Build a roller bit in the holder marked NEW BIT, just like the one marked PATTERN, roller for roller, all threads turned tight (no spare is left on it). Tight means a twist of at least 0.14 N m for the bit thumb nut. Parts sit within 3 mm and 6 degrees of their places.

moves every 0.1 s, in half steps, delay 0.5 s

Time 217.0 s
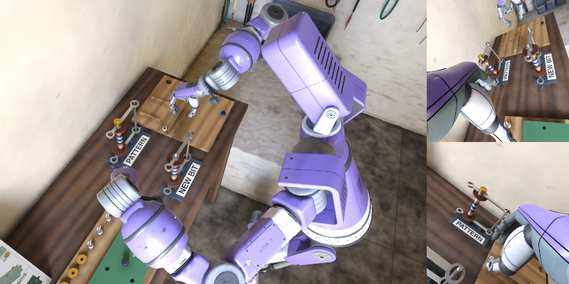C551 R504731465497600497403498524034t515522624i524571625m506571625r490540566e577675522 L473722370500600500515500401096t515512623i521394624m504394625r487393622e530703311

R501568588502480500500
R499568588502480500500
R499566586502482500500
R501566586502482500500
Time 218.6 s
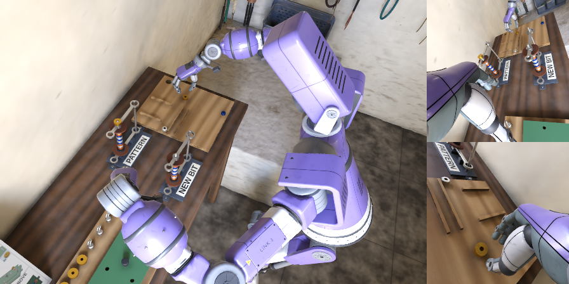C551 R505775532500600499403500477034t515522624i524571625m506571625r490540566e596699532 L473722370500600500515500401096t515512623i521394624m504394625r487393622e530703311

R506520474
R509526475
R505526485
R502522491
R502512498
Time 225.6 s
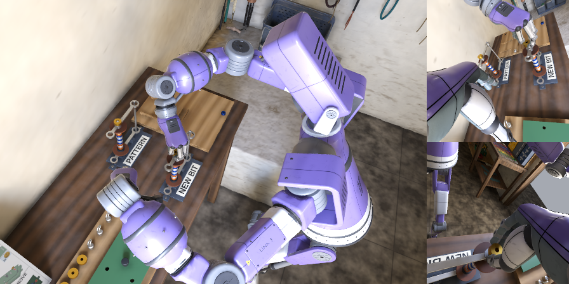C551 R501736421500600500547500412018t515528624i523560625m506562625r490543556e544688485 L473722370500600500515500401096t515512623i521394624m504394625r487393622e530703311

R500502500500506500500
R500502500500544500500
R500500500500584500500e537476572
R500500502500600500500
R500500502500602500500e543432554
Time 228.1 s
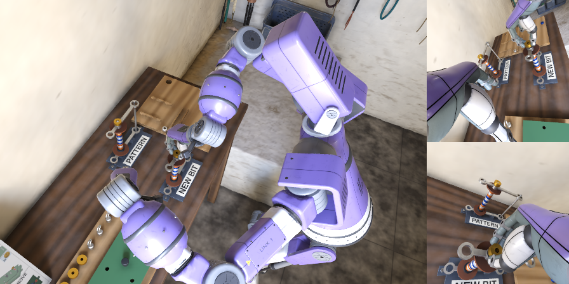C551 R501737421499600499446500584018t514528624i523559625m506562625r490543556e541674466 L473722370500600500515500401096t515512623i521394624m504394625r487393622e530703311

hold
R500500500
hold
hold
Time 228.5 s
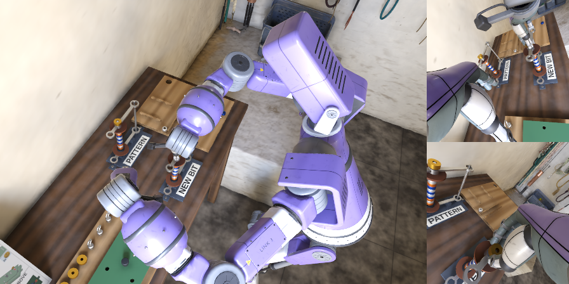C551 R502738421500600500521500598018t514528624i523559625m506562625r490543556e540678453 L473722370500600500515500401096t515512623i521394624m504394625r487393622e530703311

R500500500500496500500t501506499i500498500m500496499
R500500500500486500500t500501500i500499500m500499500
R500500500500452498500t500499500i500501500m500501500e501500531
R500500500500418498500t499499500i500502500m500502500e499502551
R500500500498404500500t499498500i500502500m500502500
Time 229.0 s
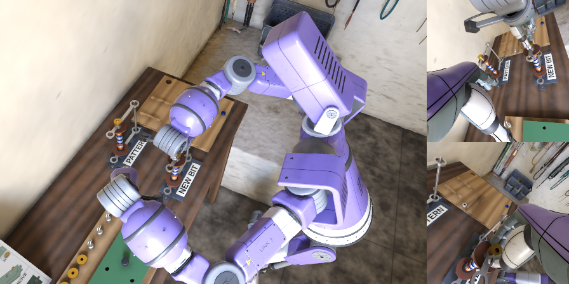C551 R502738421500600500533500594018t514528624i523560625m506562625r490543556e540678452 L473722370500600500515500401096t515512623i521394624m504394625r487393622e530703311

R500500500498400500500t499497500i500503500m500503500e506496572
R500500500500400500500t500495500i500508500m500506500r500499503e506508574
R500500500500398500500t501498500r500498506
R500500500500400500500m500503500r500497506e519506586
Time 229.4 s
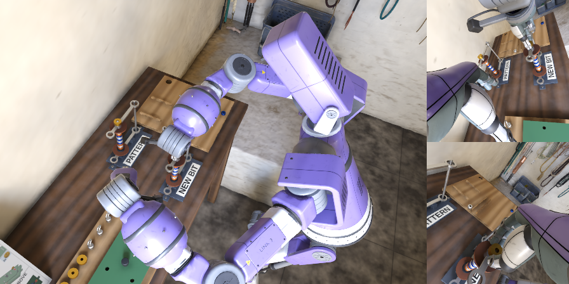C551 R501738421500600500507500600020t515527625i524561626m506563626r490543556e540678458 L473722370500600500515500401096t515512623i521394624m504394625r487393622e530703311

R500498500500400500500t501501500r500499505
R500502500500400500500r500500504
R500502500500402500500
R500502500500400498500r500500502e538510578
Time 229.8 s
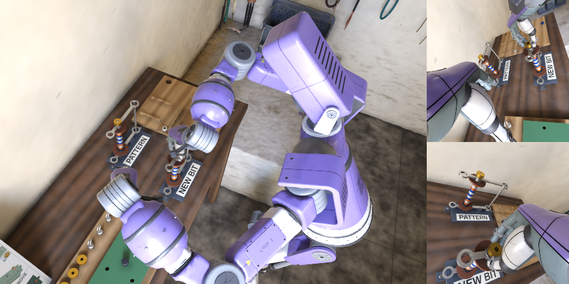C551 R501738421500600500437500577030t514523625i524567626m506568626r490542558e542678474 L473722370500600500515500401096t515512623i521394624m504394625r487393622e530704311

R500500502498400498500
R500500502498406498500
R498500500498414498500
R498502500500414498500
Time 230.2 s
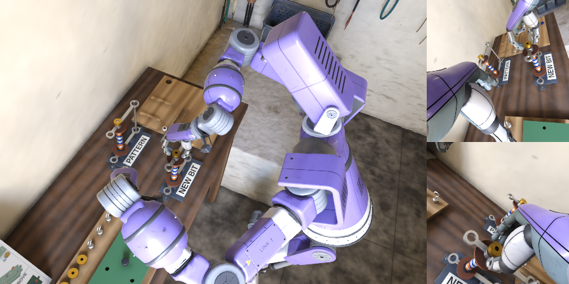C551 R501738421500600501401500512032t515523625i524570626m506570626r490540565e548680493 L473722370500600500515500401096t515512623i521394624m504394625r487393622e530703311

R498500500500418500500
R498500500500414500500e489528488
R500502500500410500500
R500500500500404500500
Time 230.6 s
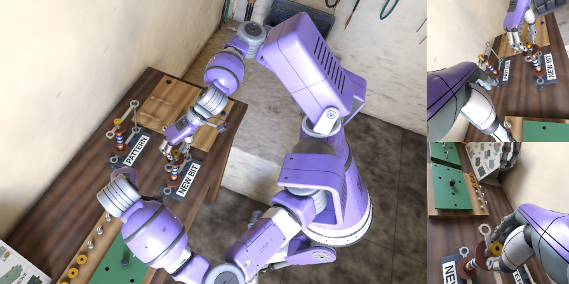C551 R502737421500600501418500442032t515523625i524570626m506570626r490540566e554683503 L473722370500600500515500401096t515512623i521394624m504394625r487393622e530703311

R500502500500400500500e461530435
R500500498500398500500
R500500498500398500500
R502500500500398500500e464492395
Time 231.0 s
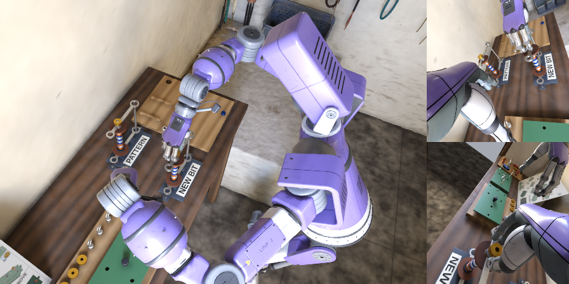C551 R501737421500600501469501405032t515523625i524570626m506570626r490540566e552690501 L473722370500600500515500401096t515512623i521394624m504394625r487393622e530703311

R502502500502398502500e471470390
R500500500502408502500
R500498500502446502500
hold
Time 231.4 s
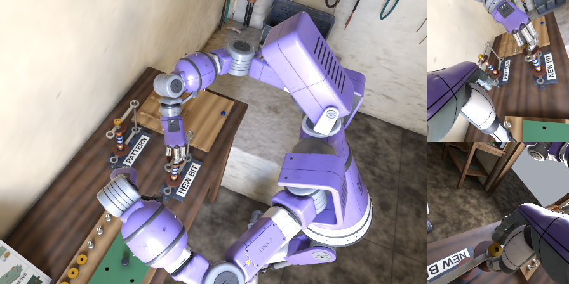C551 R501738421500600500543500409032t515523625i524570626m506570626r490540566e543695484 L473722370500600500515500401096t515512623i521394624m504394625r487393622e530703311

hold
hold
R500500500502500500500t500505500i500495500m500496500
Rt500506500i500494500m500494500
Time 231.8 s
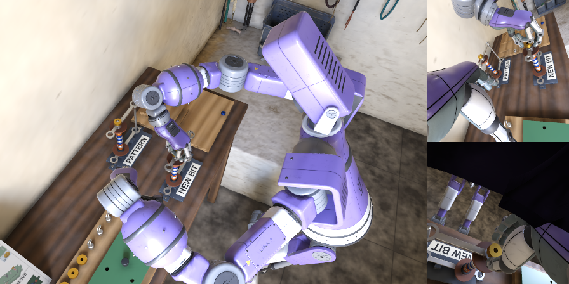C551 R502738421501600498590499457032t515523625i524570626m506570626r490540566e539692465 L473722370500600500515500401096t515512623i521394624m504394625r487393622e530703311

Rt500506500i500493500m500494500
Rt500500499i500493500m500494500
Ri500493500m500494500
Ri500499499m500494499
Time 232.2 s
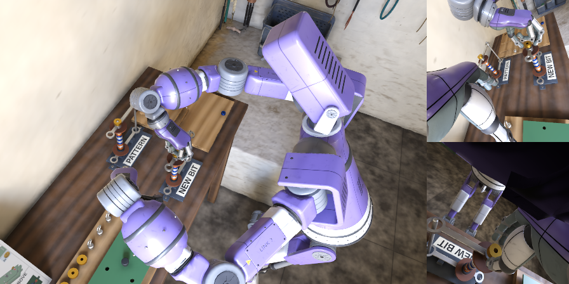C551 R502737421500600500592500460030t515524625i524569626m506569626r490540566e539691465 L473722370500600500515500401096t515512623i521394624m504394625r487393622e530703311

Rt500506499i499497499m500498499
Rt501514497i499495498m500498498r500500498
Rt501516497i499493498m500496498r500500497
Rt501514497m500495498
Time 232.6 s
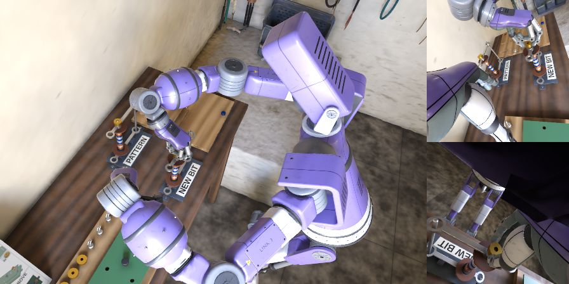C551 R502737421500600500592500460021t515526625i524562626m506562626r490540566e539691464 L473722370500600500515500401096t515512623i521394624m504394625r487393622e530703311

R500500500500510500500i499493498r500500497
R498502500500546500500r500500497e507500552
R498502500500584502500m500494497r500500497
R498500502500600500500t503514496i498492497m500493497r500500497
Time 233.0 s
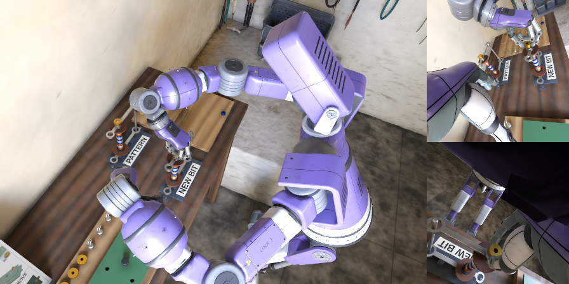C551 R502737421500600500592500460018t515527624i524560626m506561625r490540565e539691464 L473722370500600500515500401096t515512623i521394624m504394625r487393622e530703311

R500500502498604500500t503516496i498491497e537498613
R500502500498604500500t503518495m499492497r500501497
R500500500498602500500e544474586
R500500500498602500500i498491497
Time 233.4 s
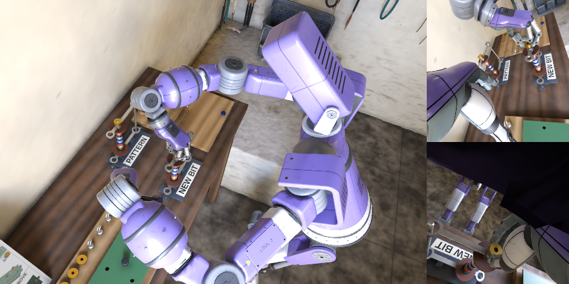C551 R501738421500600501580500440017t514528624i524560626m506561626r490540561e540692475 L473722370500600500515500401096t515512623i521394624m504394625r487393622e530703311

R500502500498598500500t504517495r499501499e537432545
R500500500498588500500
R502500502498574500500e520418500
R500500502500572500500
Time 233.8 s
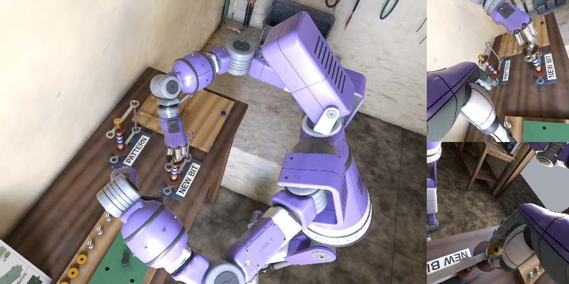C551 R501738421500600501515501401017t514528624i524560625m506561625r490541557e549689496 L473722370500600500515500401096t515512623i521394624m504394625r487393622e530703311

R500502500500570500500e502456483
R502502500500570500500e492504492 Le502502500
R500502500500576500500e481530488
R498502500500588500500
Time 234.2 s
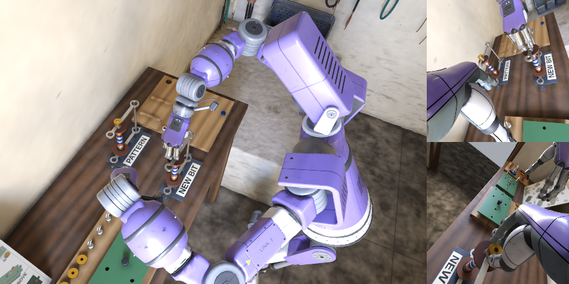C551 R501738421500600500443500418017t515529624i524560626m506561625r489542556e555673501 L473722370500600500515500401096t515512623i521394624m504394625r487393622e530703311

R500500500500598500500
R500500498500604500500e464488422
R500502498500606500500e465488409 Le502494498
R500502500500602500500
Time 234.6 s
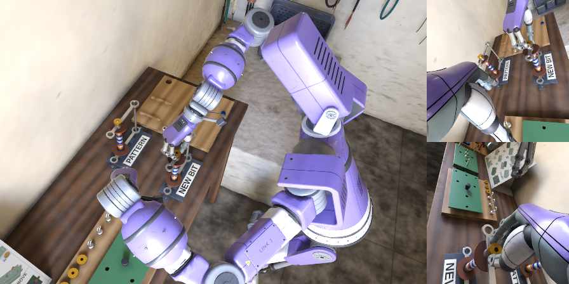C551 R502738421500600501413500451017t515529624i524560626m506561625r489542556e554670498 L473722370500600500515500401096t515512623i521394624m504394625r487393622e530704311

R500500500502604500500e467530415
R502500500502604498500e467562427
R502502500500602498500
R502502500500604498500
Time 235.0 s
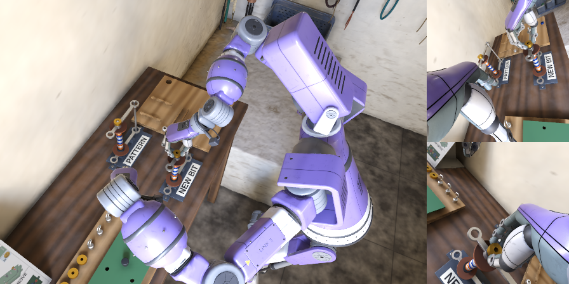C551 R501738421500600500403500522017t515529624i524560626m506561625r489542556e547669483 L473722370500600500515500401096t515512623i521394624m504394625r487393622e530703311

R503502497502602498500e493514430
R503502497500602498500e498488427
R502500498500590500500e503484440
R502500498500550500500
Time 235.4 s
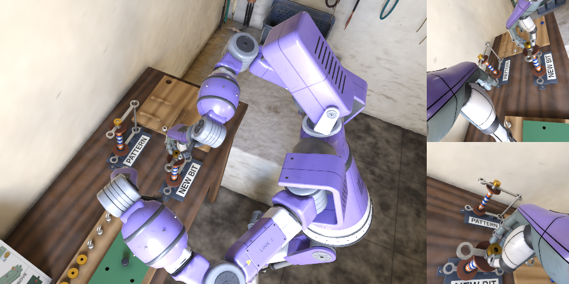C551 R501738421499600500447500585017t515529624i524560626m506561625r489542556e540678467 L473722370500600500515500401096t515512623i521394624m504394625r487393622e530702310

R502500500500516498500
hold
hold
R500500498500496500500t502511497i498493498m500495498r500501500
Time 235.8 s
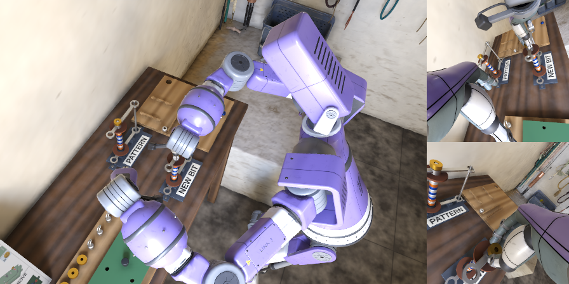C551 R501738421499600500519500598017t515529624i524560626m506561625r489542556e540678453 L473722370500600500515500401096t515512623i521394624m504394625r487393622e530703311

R500502500500486500500t500503500i500498500m500499500r500501500
R500502500500452500500t500499500i500501500m500501500r500499500e500498529
R500500500498418500500t500499500i500501500m500502500r500499500e500500553
R500500500498400500500t499498500i500502500m500502500
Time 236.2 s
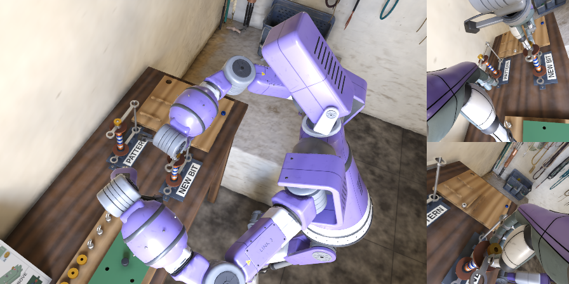C551 R502738421500600500533500594017t515529624i524560626m506561625r489542556e540678452 L473722370500600500515500401096t515512623i521394624m504394625r487393622e530703311

R500502500500396500500t499498500i500502500m500503500e506496572
R500500498500400500500t499495500i500508499m500507500r500499502e506508574
R500500498500400500500t500497500i499508499r500499505
R500500500500402500500t500499500i499505499r500500506
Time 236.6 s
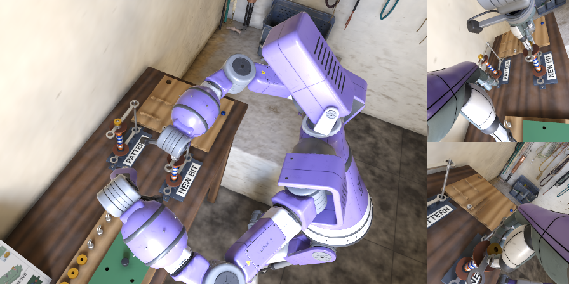C551 R501738421500600500509500600020t516527625i525562626m506562626r489542556e540678458 L473722370500600500515500401096t515512623i521394624m504394625r487393622e530703310

R500498500500400500500i499501500r501499506e526506588
R500500502500400500500i500499500m501500500r501499505
R500500502500400500500
R500502502500402498500i500499500
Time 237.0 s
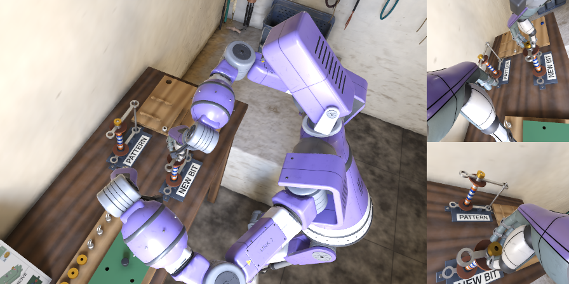C551 R501738421500600500437500577029t515524625i525568626m506567626r489541557e542678474 L473723370500600500515500401096t515512623i521394624m504394625r487393622e530703311

R500502500500400498500e535516564
R500502500498406498500
R498500500498412498500
R498500500498416498500
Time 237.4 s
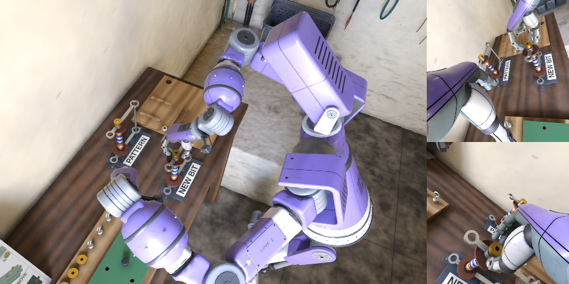C551 R501738421499600501401499512032t515523625i524570625m506570626r490540565e548680492 L473722370500600500515500401096t515512623i521394624m504394625r487393622e530703310

R498500500500416500500
R498500500500414500500e489530488
R498502500500408500500
R498502500500406500500
